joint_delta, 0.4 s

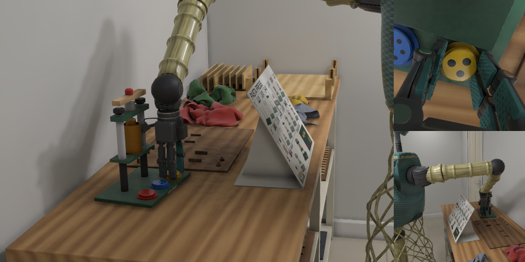R joints 103 54 44 104 -90 -54 95, 682 -367 36, -1 0 -100, -74 -67 0, 41. Torso joints 819. Base. Camera 1359 1244 643, -41 -87 -27, -90 44 -4

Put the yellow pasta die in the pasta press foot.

R502502498502495501503510 B500500500
